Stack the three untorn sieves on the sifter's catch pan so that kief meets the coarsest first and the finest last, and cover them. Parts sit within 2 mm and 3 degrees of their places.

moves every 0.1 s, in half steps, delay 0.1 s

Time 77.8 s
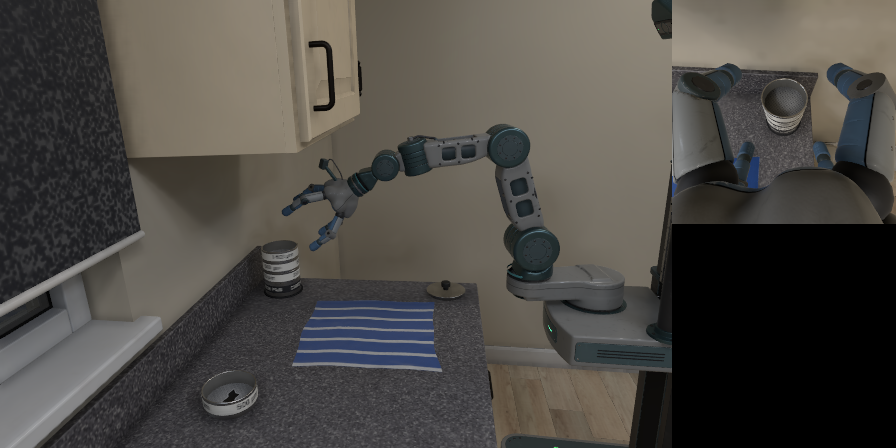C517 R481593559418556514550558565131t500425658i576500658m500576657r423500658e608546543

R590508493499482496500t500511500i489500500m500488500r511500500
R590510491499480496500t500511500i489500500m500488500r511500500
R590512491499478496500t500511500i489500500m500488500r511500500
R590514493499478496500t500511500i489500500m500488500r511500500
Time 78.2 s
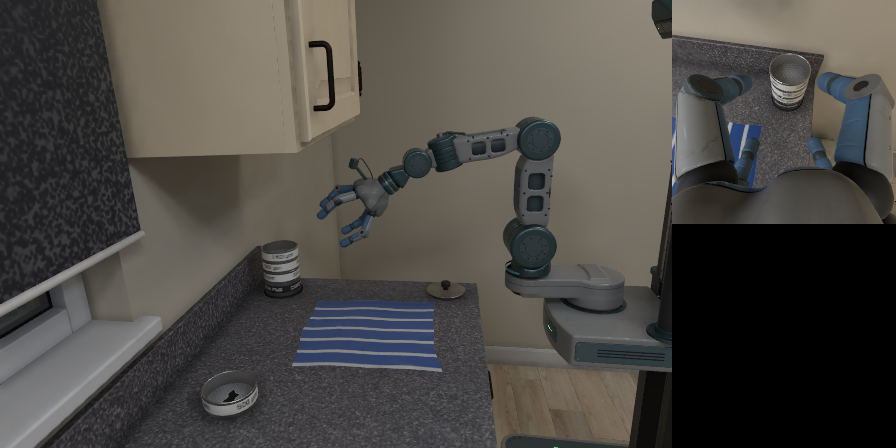C517 R501594557418557503542557571103t500439658i563500658m500561658r437500658e627545546

R590518493499476496500t500512500i489500500m500488500r511500500
R590520493499476496500t500512500i488500500m500488500r512500500
R590520495499476496500t500512500i488500500m500488500r512500500
R590520493499476496500t500511500i487500500m500488500r512500500
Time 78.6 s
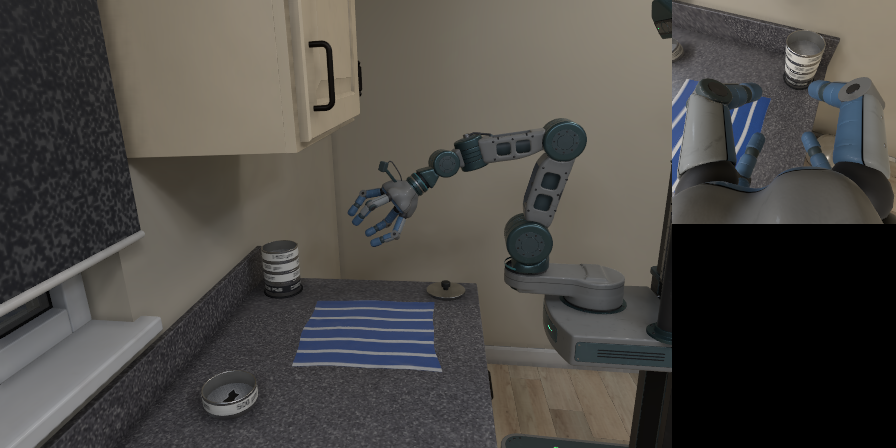C517 R520598555419558490531556577074t500454658i550500658m500547658r450500658e643549547

R588524494499476494500t500506500i488500500m500495500r512500500
R586526494499476496500t500504500i494500500m500495500r506500500
R584528494499478496500i498500499m500498499r502500499
R580526495499480496500i498500500m500497500r502500500e553514526
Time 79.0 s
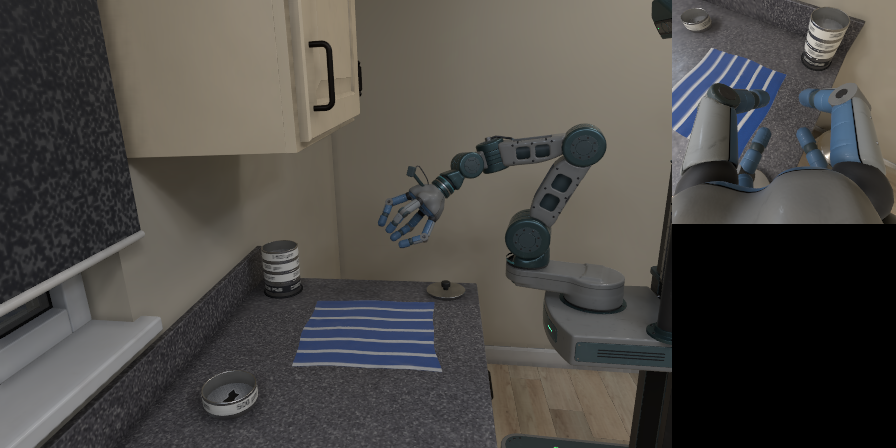C517 R538603554423559477519556581057t500463658i538500658m500539658r461500658e655553547

R562522496499484496500i498500500e560504567
R546518498499488496500r502500500e556494592
R538516498500490498500e544488584
R534514496500490498500e535486565
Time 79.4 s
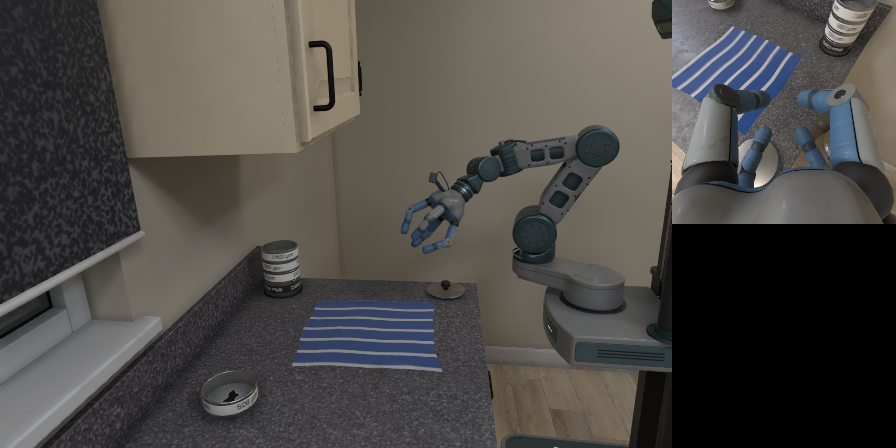C517 R551608553426560470512556582054t500464658i537500658m500536658r463500658e667553563

R536514496500492498500e529488554
R548522496500490498500e535486555
R564532494500486500500e539480550
R574540492500484500500e537478539
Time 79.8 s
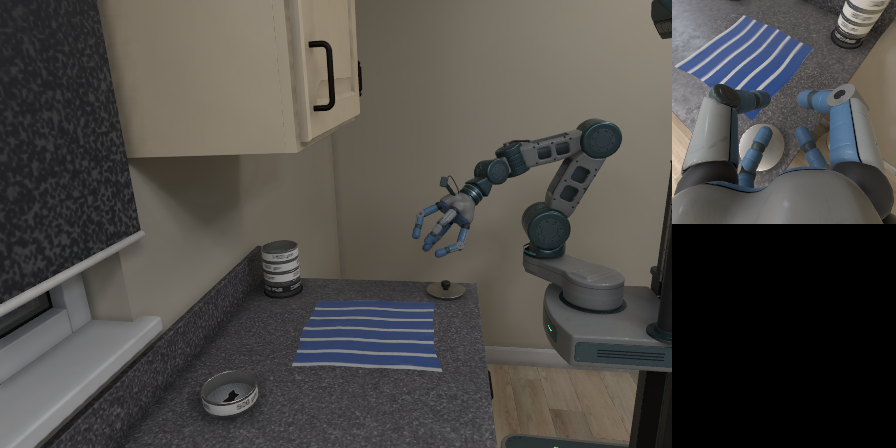C517 R562613552430561464505555583054t500464658i536500658m500536658r463500658e674550574

R571544490500486498500e528478522
R559540488500488498500e517484507
R545532491500490498500e508488501
R526522496
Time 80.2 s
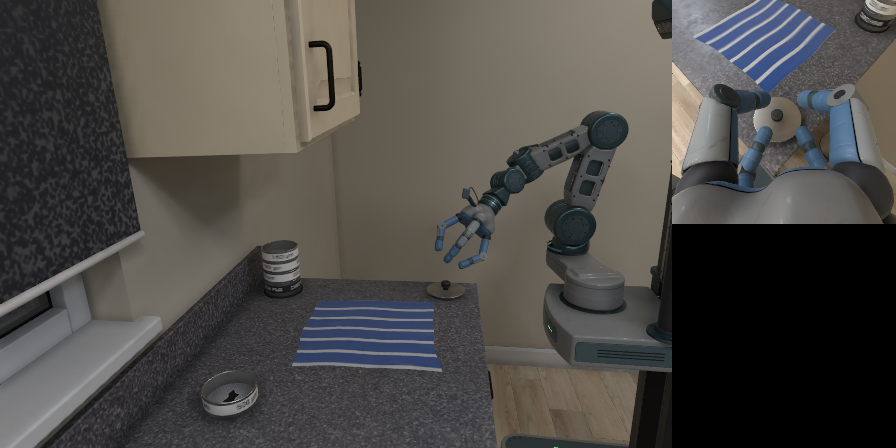C517 R574621550433561459499555583054t500464658i536500658m500536658r463500658e679546577

hold
hold
hold
hold
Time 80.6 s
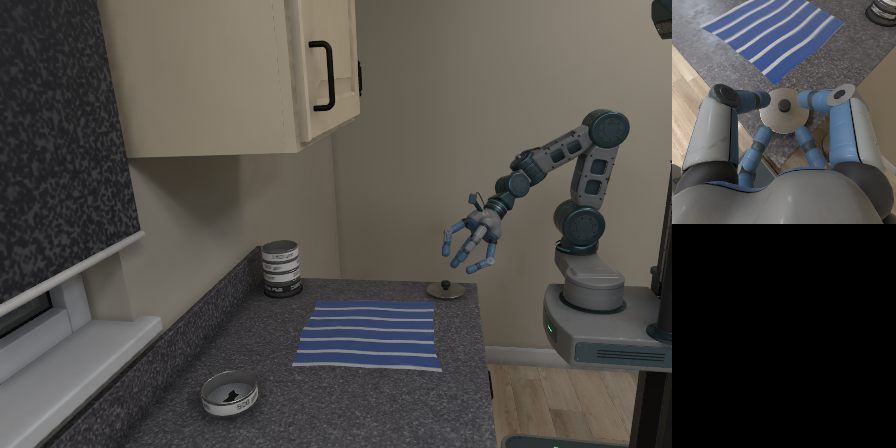C517 R576623549434562457498555583054t500464658i536500658m500536658r463500658e679546577

R489510494
R477522485
R466530479
R464530478
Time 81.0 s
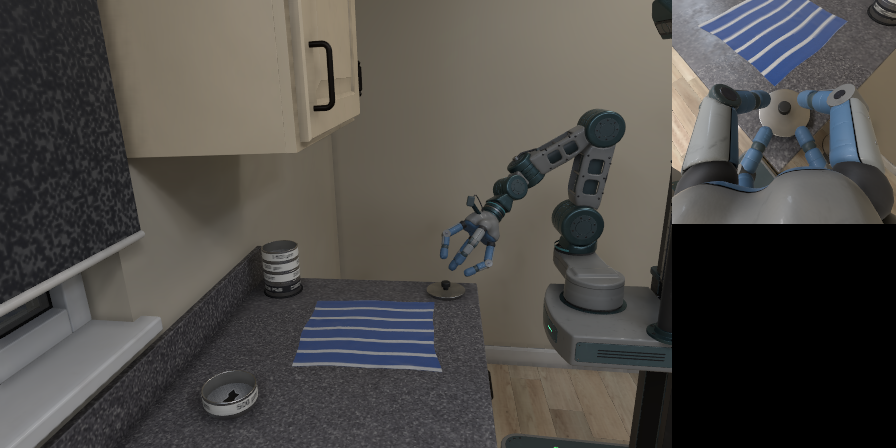C517 R573626547434562457498555583054t500464658i536500658m500536658r463500658e672545578

R466526479
R470520481
R477512485e468502493
R484506490e480504491
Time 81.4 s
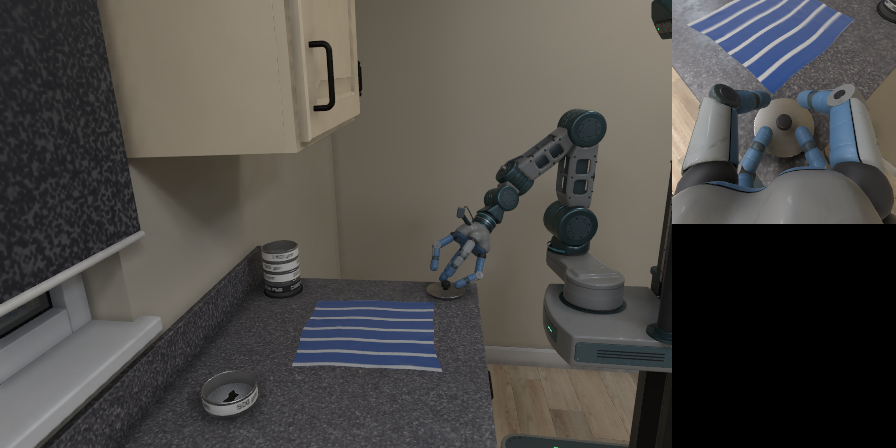C517 R566631543434562457498555583054t500464658i536500658m500536658r463500658e662545579

R495504495e491504493
hold
hold
Rt500507500i493500500m500494500r506500500
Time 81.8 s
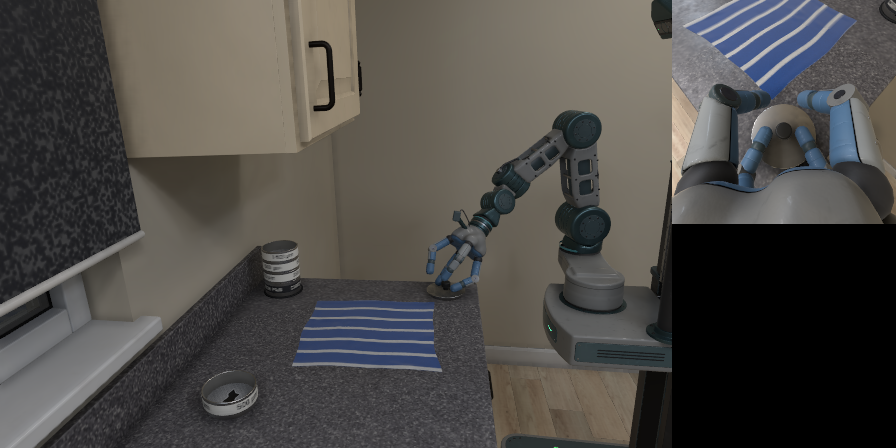C517 R564631542434562457498555583054t500464658i536500658m500536658r463500658e661546578

Rt500513500i487500500m500488500r512500500
Rt500513500i487500500m500488500r512500500
Rt500506500i494500500m500493500r511500500
Rt500502499i498500499m500499499r502500499
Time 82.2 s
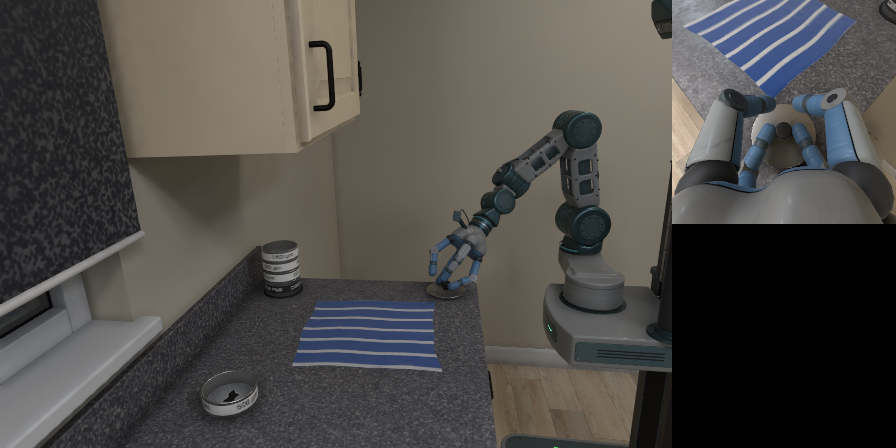C517 R564631542434562457498555583032t500476658i525500658m500527658r473500658e661546578

Rt500503498i495500497m500494497r505500497
Rt500505497i492500496m500490495r509500495
R500502500m500490496
R500504500
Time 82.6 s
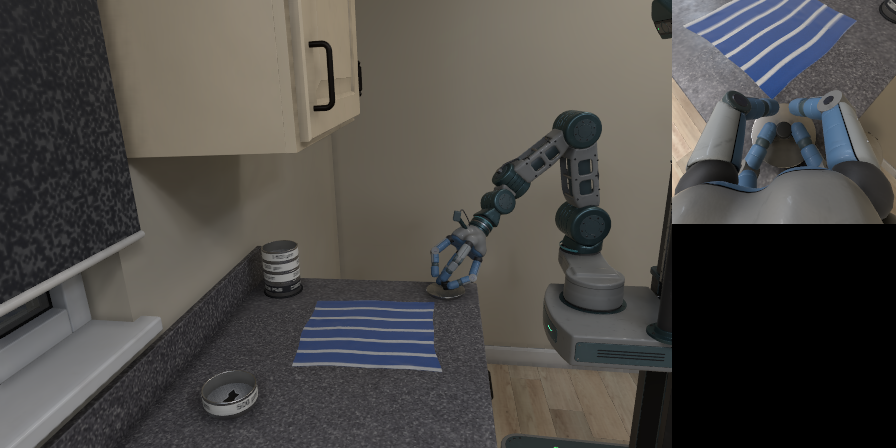C517 R564631542434562457498555583027t500480656i519500655m500526657r474500657e661546578

hold
R500502500
hold
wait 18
R498484500
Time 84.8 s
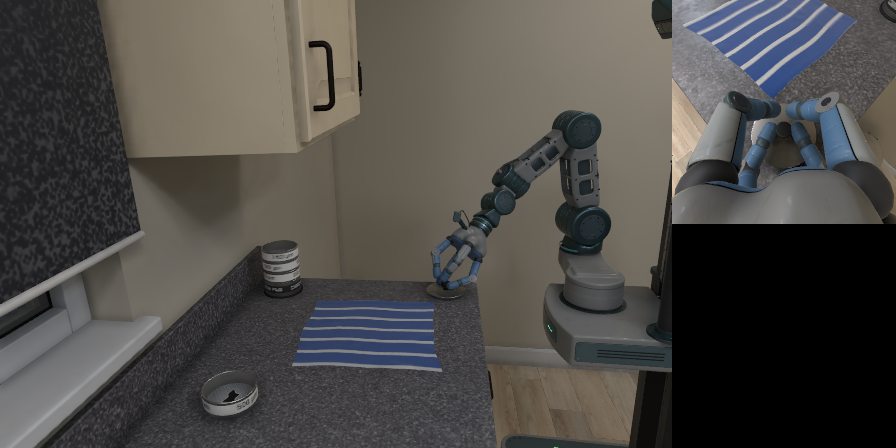C517 R564632542434562457498555583025t500481655i517500654m500525657r474500657e660546578

R492464501500504500500
R474442504500508500500
R455430507500512500500
R433428513500516500500
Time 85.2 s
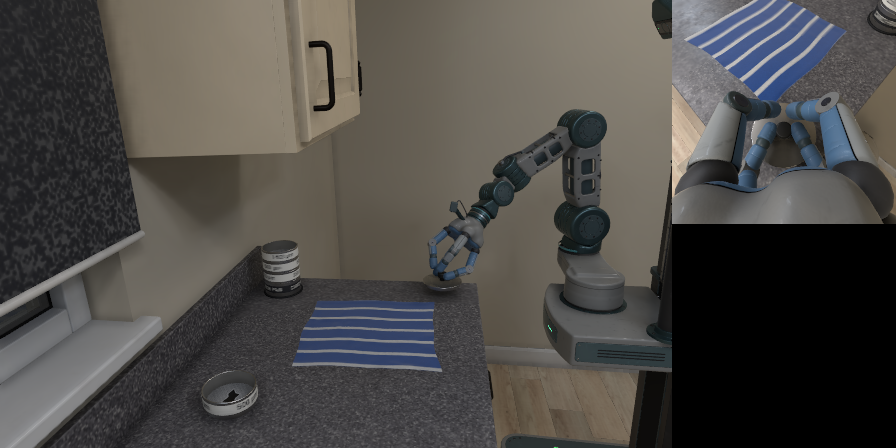C517 R559621543432562461502555583025t500481655i516500654m500525657r474500657e664545578

R419432515500520500500
R412440516500522502500
R408446517500522502500
R406452519500522502500
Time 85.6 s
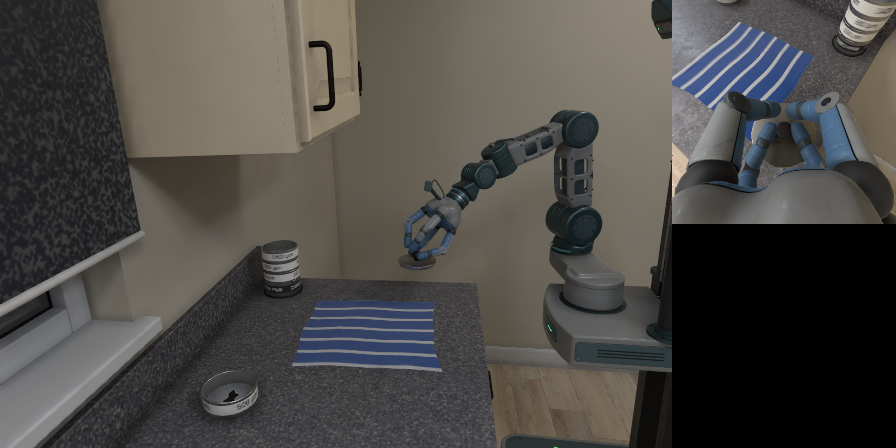C517 R538607548426562473516555582025t500481655i516500654m500525657r474500657e655545578

R404458520500524500500
R402462518500526502500e426514484
R400466518500526502500e422518480
R400468520500524502500
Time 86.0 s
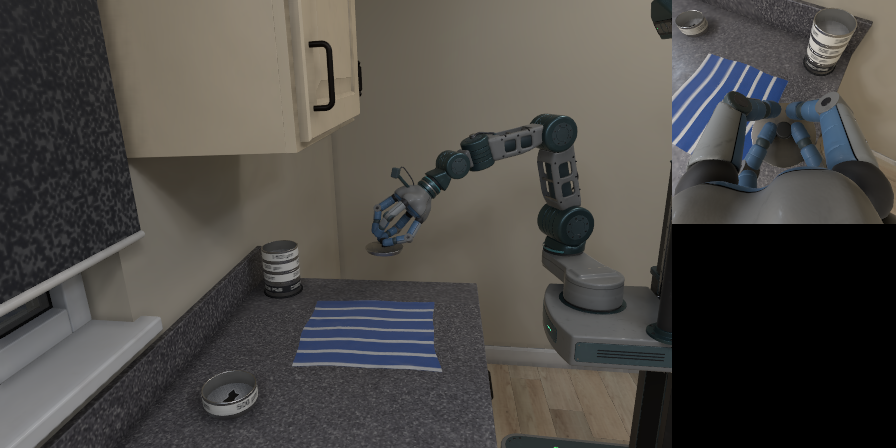C517 R520600552423562485529555578025t500481655i516500654m500525657r474500657e640548575

R398472521500524502500
R396478519502524502500
R396480519502524502500
R394484519500522502500
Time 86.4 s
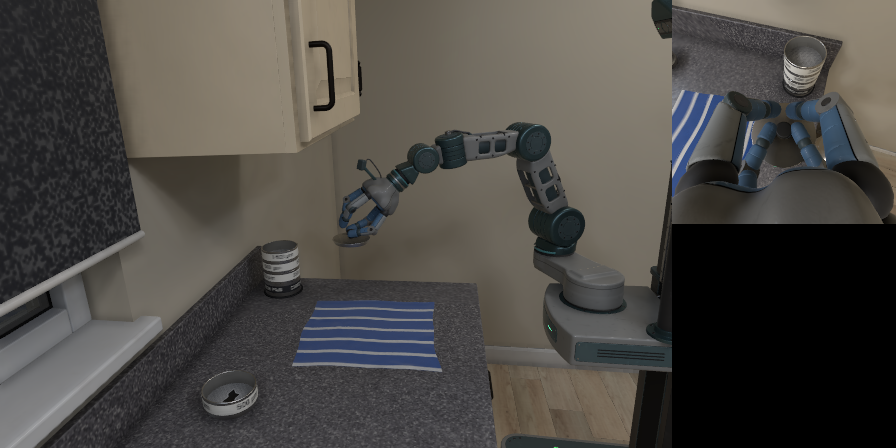C517 R498595556422562498542555572025t500481655i516500654m500525657r474500657e620552571

R396488521500520502500
R404494520502518502500
R413500516502516502500
R433508511501512504500
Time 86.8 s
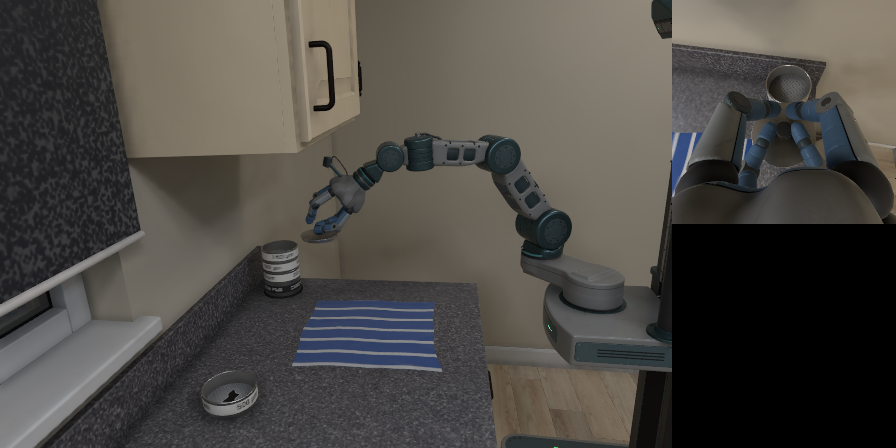C517 R478593560423563508551555566025t500481655i516500654m500525657r474500657e599559564

R453512510
R477508508502502502500
hold
hold
